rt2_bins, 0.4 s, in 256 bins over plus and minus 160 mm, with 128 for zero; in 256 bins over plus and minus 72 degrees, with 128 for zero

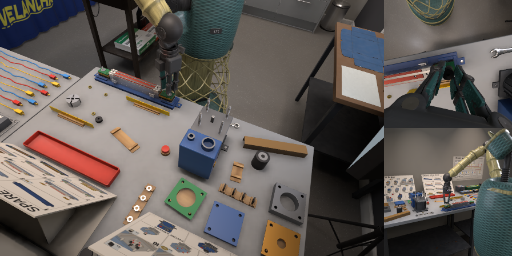R 551 -281 93, 0 0 -100, 89 46 0, 22. Base. Camera 1213 -364 668, -60 18 -78, 19 98 8

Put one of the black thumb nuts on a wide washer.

0 129 128 125 128 128 128 255 128 128 128
